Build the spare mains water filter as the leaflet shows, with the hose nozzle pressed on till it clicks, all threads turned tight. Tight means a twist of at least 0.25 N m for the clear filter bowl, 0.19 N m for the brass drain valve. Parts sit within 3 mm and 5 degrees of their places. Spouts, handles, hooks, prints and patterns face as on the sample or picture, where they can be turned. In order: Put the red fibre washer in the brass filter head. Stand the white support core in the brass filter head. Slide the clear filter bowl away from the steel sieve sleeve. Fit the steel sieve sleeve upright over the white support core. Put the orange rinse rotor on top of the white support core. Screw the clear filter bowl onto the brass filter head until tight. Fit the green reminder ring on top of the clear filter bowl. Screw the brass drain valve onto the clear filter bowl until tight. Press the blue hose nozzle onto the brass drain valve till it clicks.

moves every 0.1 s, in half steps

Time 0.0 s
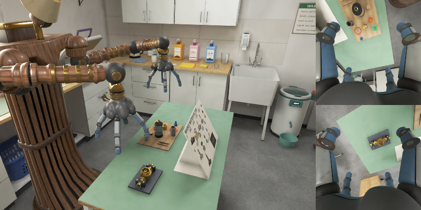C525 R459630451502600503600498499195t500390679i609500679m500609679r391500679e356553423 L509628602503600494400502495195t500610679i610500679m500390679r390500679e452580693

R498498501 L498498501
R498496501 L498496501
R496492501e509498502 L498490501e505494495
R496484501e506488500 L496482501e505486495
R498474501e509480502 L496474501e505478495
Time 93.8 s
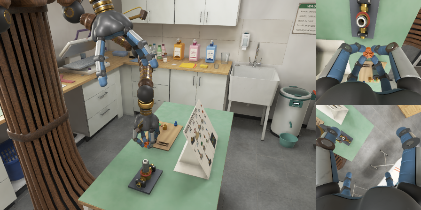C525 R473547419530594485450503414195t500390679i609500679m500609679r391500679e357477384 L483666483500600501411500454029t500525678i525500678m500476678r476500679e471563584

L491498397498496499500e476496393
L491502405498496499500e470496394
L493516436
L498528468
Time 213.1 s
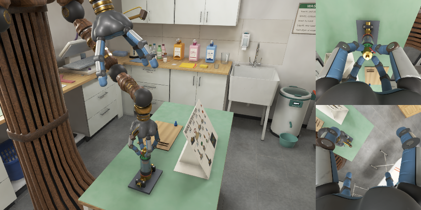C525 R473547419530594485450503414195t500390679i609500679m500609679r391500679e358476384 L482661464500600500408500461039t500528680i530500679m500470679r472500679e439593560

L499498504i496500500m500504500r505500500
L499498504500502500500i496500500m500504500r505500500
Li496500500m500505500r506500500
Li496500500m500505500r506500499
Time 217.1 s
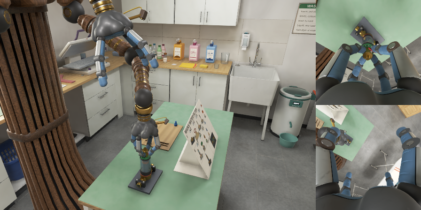C525 R473547419530594485450503414195t500390679i609500679m500609679r391500679e357476384 L483662464500600500591500458031t500527677i522499677m498476678r480501678e463569565

L500494506500506500500i464502475m506540471r539495470
L500494506502506499500
L500494506502508499500
L500494506500512500500
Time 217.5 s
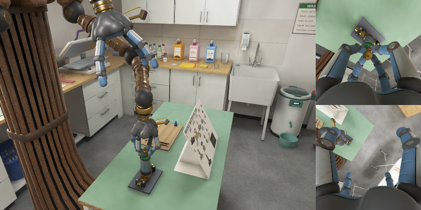C525 R473547419530594485450503414195t500390679i609500679m500609679r391500679e357476384 L483662464499600500589500454031t500527677i522499677m498476678r479501678e463569565

L497498505500500500500m507540471r539494470
hold
hold
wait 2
L499498504500500500500
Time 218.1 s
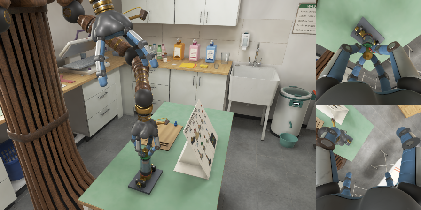C525 R473547419530594485450503414195t500390679i609500679m500609679r391500679e357476384 L483662464499600499589500454031t500527677i523499677m499476678r480501678e463569565

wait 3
Lt499476485i466502477m504538473r538496472
Lt500488494i482501491m504520490r520497489
L497496505t500501500i499500500m500501500r501500500
Li501500500m500499500r499500500
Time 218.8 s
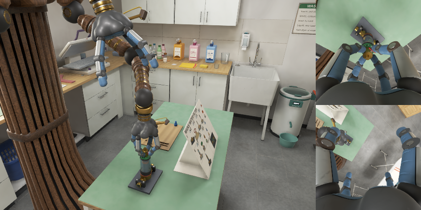C525 R473547419530594485450503414195t500390679i609500679m500609679r391500679e357476384 L483662464499600499589500454034t500529678i524499678m498475679r478501679e463569565

Lt500501499i501500499m500498499r499500499
Lt500501499i502500499m501498499r499499499
Lt500502499i503500499m501497499r498499499
Lt500510501i511500501m501489501r486499500
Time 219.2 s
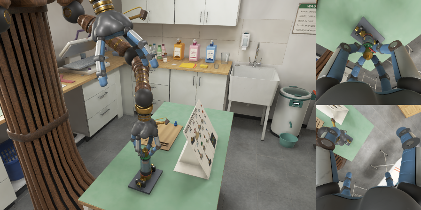C525 R473547419530594485450503414195t500390679i609500679m500609679r391500679e357476384 L483662464499600499589500454039t500531677i526499677m499472678r475501678e463569565

Li511500501m501490501r483498500
Lt500506501r488499500
Lt500500501r495500500
hold
Li501501500r501500500
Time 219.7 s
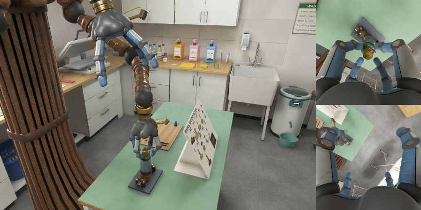C525 R473547419530594485450503414195t500390679i609500679m500609679r391500679e357476384 L483662464499600499589500454055t500538679i537499678m499463679r462500678e463569565

Lt500499500
hold
hold
L499474502
L500450506499500498500
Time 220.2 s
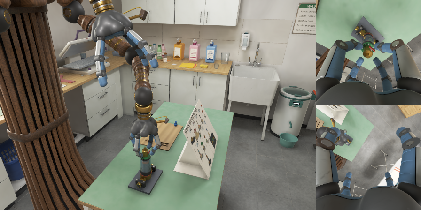C525 R473547419530594485450503414195t500390679i609500679m500609679r391500679e357476384 L483658464500600499589500454054t500537679i537500678m500463679r463500678e463569565

L505428519497498495500
L511424541495496489500
L520452569491494482500e525496588
L526492592487492474500
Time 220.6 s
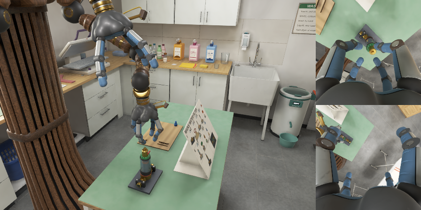C525 R473547419531594485450503414195t500390679i609500679m500609679r391500679e357476384 L487646474511599494590487457054t500537679i537500678m500463679r463500678e469566579

L531518603484490471500
L529530602482490472500
L528536598482490472500
L527536596483490474500
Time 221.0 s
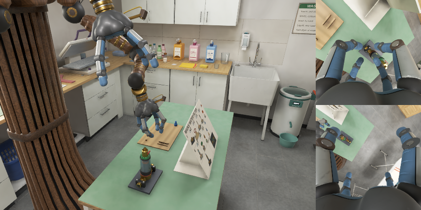C525 R473547419531594485450503414195t500390679i609500679m500609679r391500679e357477384 L493652493531594483588465467054t500537679i537500678m500463679r463500678e465575608

L529534596484488477500
L530534598484488479500
L530534598485488483500
L532534599486488487500
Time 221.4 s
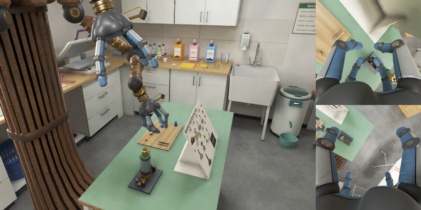C525 R473547419531594485450503414195t500390679i609500679m500609679r391500679e357477384 L502660516548584475583447481054t500537679i537500678m500463679r463500678e454582633

L532534599490488492500
L532534597491488498500
L533532595493488506500
L533532595497488511500e478486551
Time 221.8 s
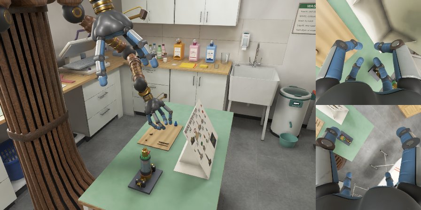C525 R473547419531594485450503414195t500390679i609500679m500609679r391500679e357477384 L508667534550582474584446491054t500537679i537500678m500463679r463500678e445582649

L534532597500490515500
L534532597503490518500
L536530596506488523500
L535530594507488527500
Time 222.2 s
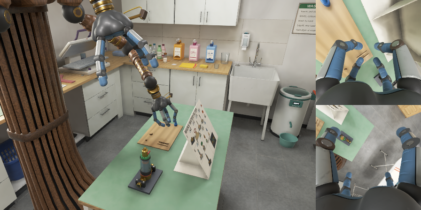C525 R473547419531594485450503414195t500390679i609500679m500609679r391500679e357477384 L516674555541589479591458498054t500537679i537500678m500463679r463500678e444575658

L537530594510488528500e535460499
L537530592513488532500e538464488
L535528592515490533500
L537528592514490531500
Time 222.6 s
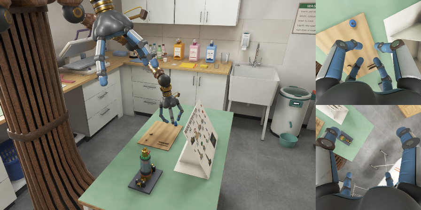C525 R473547419530594485450503414195t500390679i609500679m500609679r391500679e357477384 L524682576520597490598480503054t500537679i537500678m500463679r463500678e452567658

L534530590514492529500
L531528587513492526500
L525522570511494518500
L515516550506498509500
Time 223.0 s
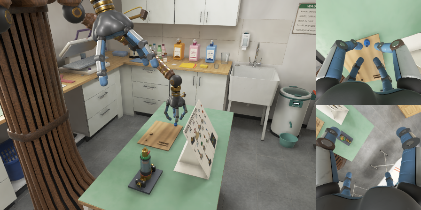C525 R474547419530594485450503414195t500390679i609500679m500609679r391500679e357477384 L531689595501600499600499508054t500537679i537500678m500463679r463500678e457565651

L505506528503500503500
hold
hold
hold
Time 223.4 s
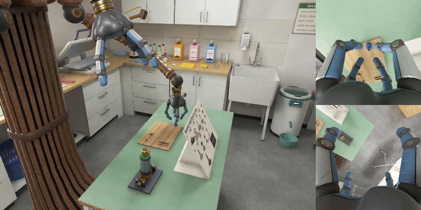C525 R473547419530594485450503414195t500390679i609500679m500609679r391500679e357477384 L531689598500600500600500508054t500537679i537500678m500463679r463500678e457566650

hold
hold
L499498498
hold
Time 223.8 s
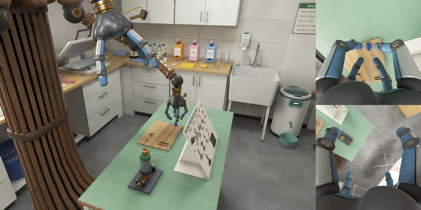C525 R473547419530594485450503414195t500390679i609500679m500609679r391500679e357477384 L532690597500600500600500508054t500537679i537500678m500463679r463500678e457566650

L498498499
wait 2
L496514501t500495500i496500500m500505500r504500500
L496530501r509500500
L496542499t500495500m500505500r504500500
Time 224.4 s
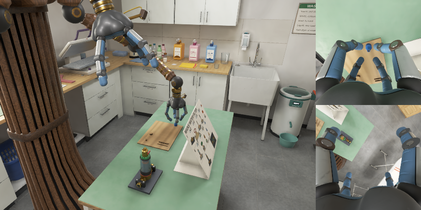C525 R473547419530594485450503414195t500390679i609500679m500609679r391500679e357477384 L531693597500600500600500508048t500534679i535500679m500466679r466500679e457568648

L496544499t500495500i496500500m500505500r504500500
L496538499t500496500i496500500r503500500e505518465
L498524501i496500500
L498510501t500498499i497500499m500504498r503500499
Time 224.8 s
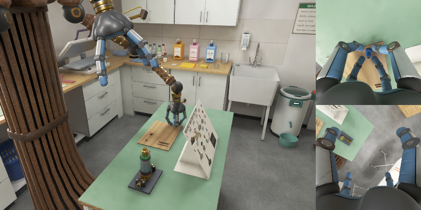C525 R474547419530594485450503414195t500390679i609500679m500609679r391500679e357477384 L531701597500600500600500508038t500529679i531500679m500471679r471500679e457572643

Lt500492496i489500495m500512494r511500495
Lt500499499i499500499m500502499r501500499
Lt500495498i493500497m500507497r507500497
Lt500503502i504500503m500495503r496500503
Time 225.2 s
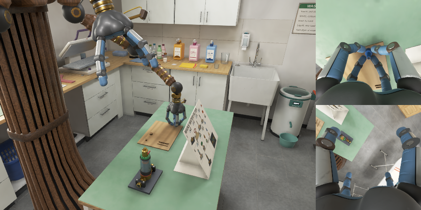C525 R473547419530594485450503414195t500390679i609500679m500609679r391500679e357477384 L531702597500600500600500508027t500524676i524500676m500478676r477500676e457572643

Lt500499502i501500503m500499503r499500503
Li501500503m500499503r499500503
Lt500497501i497500501m500502501r503500501
Lt500496500i495500500m500505500r505500500
Lt500495500i495500500m500505500r505500500
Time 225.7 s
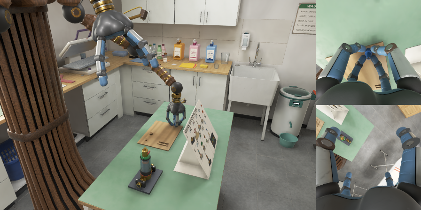C525 R473547419530594485450503414195t500390679i609500679m500609679r391500679e357477384 L531702597500600500600500508027t500523679i525500679m500477679r476500679e457572643

Lt500495500i495500500m500505500r505500500
Lt500495500i495500500m500505500r505500500
Lt500501500i499500500m501501500r506500500
Lt500496498i494500497m501507497r505500497
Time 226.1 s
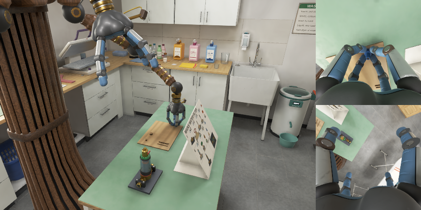C525 R473547419530594485450503414195t500390679i609500679m500609679r391500679e357477384 L531702597500600500600500508021t500520680i521500680m499479680r481500680e457572643

Lt500491494i486500492m501514491r512500492
Lt500485492i479500488m500521488r519500488
L498494499500498500500t500485491i478500487m500521487r519500488
L495478495t500486492m500520488
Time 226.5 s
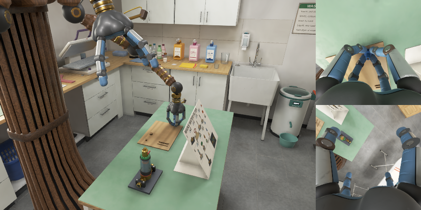C525 R473547419530594485450503414195t500390679i609500679m500609679r391500679e357477384 L531702597500600500600500508018t500519678i520500679m500481679r483500678e457572643

L492462484500496500500
L482456455500494500500i480500488
L470458427500492500500
L464460412500488500500e518490481
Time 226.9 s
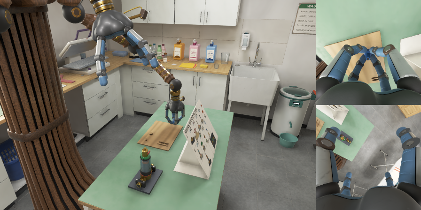C525 R473547419530594485450503414195t500390679i609500679m500609679r391500679e357477384 L529694590500600500599500512017t500518678i520500678m499481678r483500678e458569645

L465462408500486500500e521490472
L465464408500486500500
L463464408501486502500
L464464410501484502500
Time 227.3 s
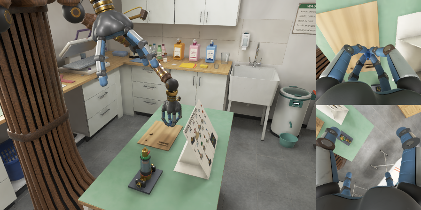C525 R473547419530594485450503414195t500390679i609500679m500609679r391500679e357477384 L520685568500600501597500524017t500518678i520500678m499481678r483500678e461567641

L464462410498482501500
L463462408498482501500e519498454
L464464410500482500500e521498447
L466464410500482500500e520500443
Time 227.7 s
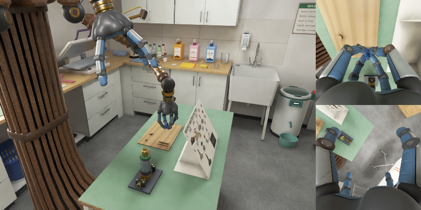C525 R473547419530594485450503414195t500390679i609500679m500609679r391500679e357476384 L513677548500600501593499537017t500518678i520500678m499481678r483500678e465567632

L464466410498480501500e516504442
L464464410498480501500e517502438
L464464410500480500500
L466462412500480500500
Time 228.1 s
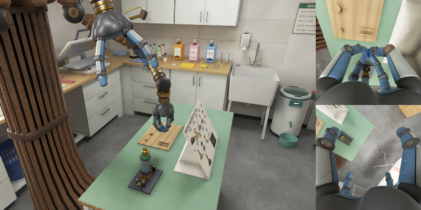C525 R473547419530594485450503414195t500390679i609500679m500609679r391500679e357477384 L506670528500600500586500551017t500518678i520500678m499481678r483500678e468567620

L464464412500482500500
L464464412500482500500
L464464412498482501500e511494425
L466464412498482501500
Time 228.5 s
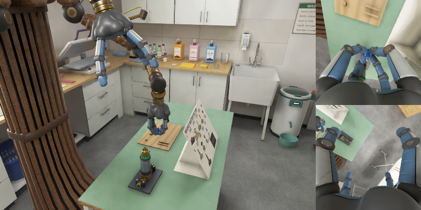C525 R473547419530594485450503414195t500390679i609500679m500609679r391500679e357477384 L499663510500600501579500561017t500518678i520500678m499481678r483500678e470567606

L466462412500482500500
L464462412500484500500
L464464412498484499500e501488417
L464464412498486499500e498484416
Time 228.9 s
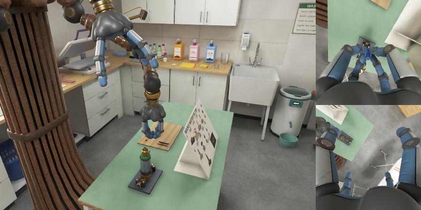C525 R473547419530594485450503414195t500390679i609500679m500609679r391500679e357477384 L491654488500600501569499572017t500518678i520500678m499481678r483500678e471565589

L464462412498488501500e493484413
L465464414500488500500i480501489m502520489r518500490e489484412
L466470420500488500500e486484415
L476494442e483494436
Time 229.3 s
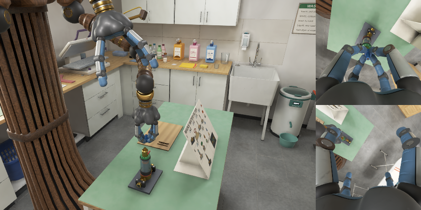C525 R473547419530594485450503414195t500390679i609500679m500609679r391500679e357476384 L484647468500600501562499579017t500518678i520500679m500481679r483500678e469562571

L486518471498496499500e485504460
L494520493
hold
hold
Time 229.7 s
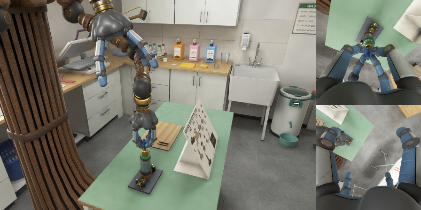C525 R473547419530594485450503414195t500390679i609500679m500609679r391500679e358476384 L482650464500600501560500580017t500518678i520501679m500481679r483500678e467562566

hold
hold
hold
L499500502t501483490i474500484m501525484r523500486
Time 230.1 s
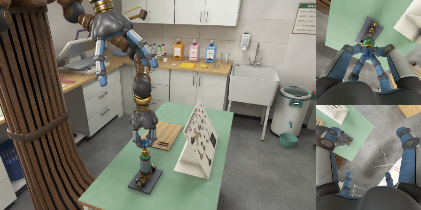C525 R473547419530594485450503414195t500390679i609500679m500609679r391500679e357476384 L482650464500600500560500580017t500518678i520501679m500481679r483500678e467562566

L501504502t501482489i473500483m501527483r524500485
L501508504
L499510504
L499508504500504500500
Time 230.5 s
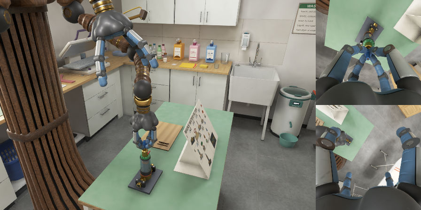C525 R473547419530594485450503414195t500390679i609500679m500609679r391500679e357476384 L482652464500600500561500580017t500518678i519500678m500482678r483500678e467563566

L499506502500510500500
L499504502500518500500
L499502502500524500500
L499502502498526501500
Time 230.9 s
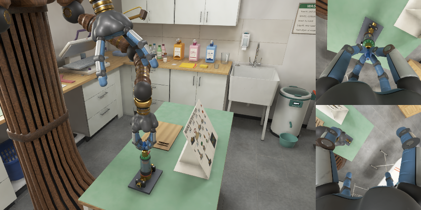C525 R473547419530594485450503414195t500390679i609500679m500609679r391500679e357476384 L482654464500600501570500571017t500518678i519500678m500482678r483500678e467563565

L499504502498526501500
L499504502500528500500
L499506502500528500500
L497508503500526500500
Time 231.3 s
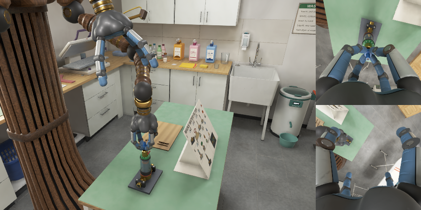C525 R473547419530594485450503414195t500390679i609500679m500609679r391500679e357476384 L482654464500600500582500558017t500518678i519500678m500482678r483500678e467562565

L497508503500522500500
L497508503500516500500
hold
hold
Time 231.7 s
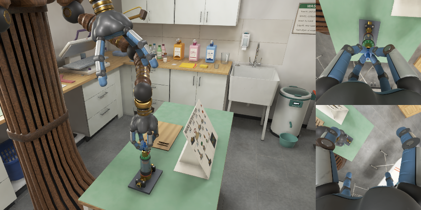C525 R473547419530594485450503414195t500390679i609500679m500609679r391500679e357477384 L482655464500600501589500545017t500518678i519500678m500482678r483500678e467562565

hold
L497510503e497498490
L497516503t501477485i465501476m500534476r531501479
L497520503t501475484i464501474m500536475r533501477
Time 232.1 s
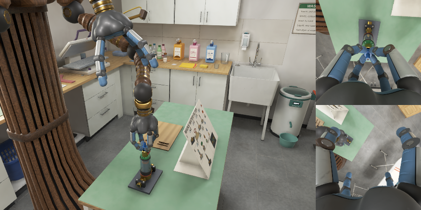C525 R473547419531594485450503414195t500390679i609500679m500609679r391500679e357477384 L482655464500600500589500545016t500518678i519500678m500482678r483500678e467561565

L497524503t501475484i463500474
Li464499475m500536475r535500475
L497522503
hold
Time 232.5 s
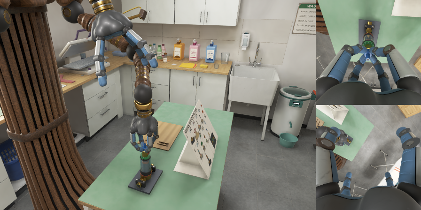C525 R473547419531594485450503414195t500390679i609500679m500609679r391500679e358477384 L482657464500600501589500545016t500518678i519500678m500482678r483500677e467562564

hold
L496508501
L496502501
L496498501
L496494501
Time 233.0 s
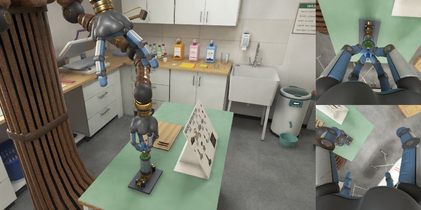C525 R473547419530594485450503414195t500390679i609500679m500609679r391500679e358477384 L483656464500600501589500545016t500518678i519500678m500482678r483500678e467562564

L497492503
hold
hold
L497496505
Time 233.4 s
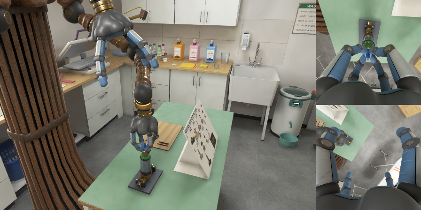C525 R473547419530594485450503414195t500390679i609500679m500609679r391500679e357476384 L482656464500600501589500545016t500518678i519500678m500482678r483500678e467562565

hold
L497496503
hold
L499498504
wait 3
Lt500482489i474500483m501527483r526500483
L497494503t500495497i492500496m500508496r508500496
L496492501t500501500i501500500m500499500r499500500
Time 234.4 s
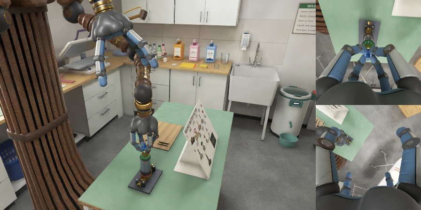C525 R473547419530594485450503414195t500390679i609500679m500609679r391500679e357476384 L482656464500600501589500545017t500518678i519500678m499482678r483500678e467562565

Lt500501500i501500500m500499500r499500500
Lt500501499i501500499m500498499r499500499
Lt500501499i501500499m500498499r498500499
Lt500506499i505500499m500493499r493500499
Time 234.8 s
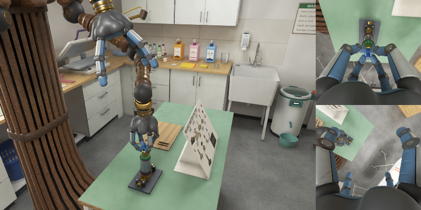C525 R473547419530594485450503414195t500390679i609500679m500609679r391500679e357476384 L482656464500600501589500545023t500521678i522500678m499479678r480500678e467562565

Lt500510500i509500500m500491500r490500500
Lm500493501r491500501
Lt500504501i504500501
Lr498500501
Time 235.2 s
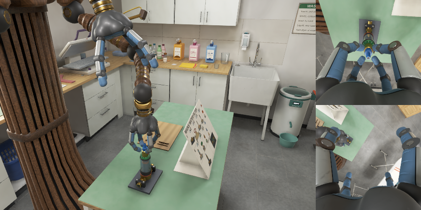C525 R473547419530594485450503414195t500390679i609500679m500609679r391500679e357476384 L482656464500600501589500545040t500531678i530500679m499471679r471500678e467562565

hold
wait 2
L499492504
L499476504
L497458505497500497500
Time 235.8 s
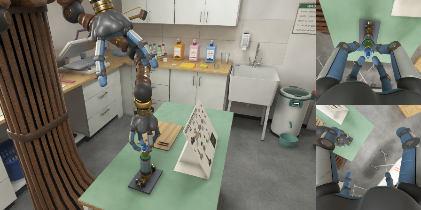C525 R473547419530594485450503414195t500390679i609500679m500609679r391500679e357476384 L482654464500600501589500545040t500530679i530500679m499471679r470500679e468561565

L494442508487500491500
L488434518479500483500
L478448533474500480500e521502588
L466468544474502480500
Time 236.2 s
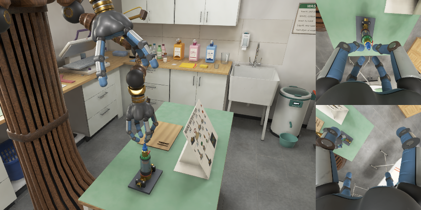C525 R473547419530594485450503414195t500390679i609500679m500609679r391500679e357476384 L481642466509599489589497546040t500530679i530500679m499471679r470500679e472560580

L459482550474502480500
L458490551476500481500
L462494545482500486500
L470494535490500492500
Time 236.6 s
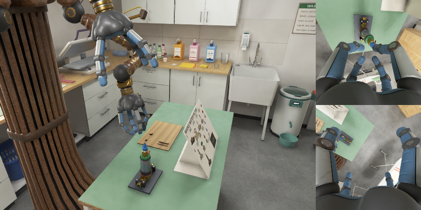C525 R473547419531594485450503414195t500390679i609500679m500609679r391500679e357477384 L472638476524592470588492546040t500530679i530500679m499471679r470500679e471566600

L484498519
L496500507500500500500
hold
L499498502
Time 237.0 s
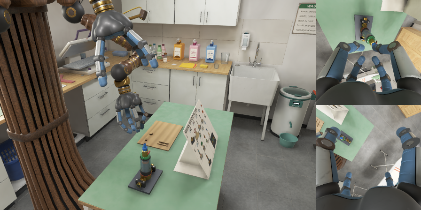C525 R473547419530594485450503414195t500390679i609500679m500609679r391500679e357477384 L471638478525591469588492546039t500530679i530500679m499471679r470500679e470568603

hold
hold
L498498507
hold
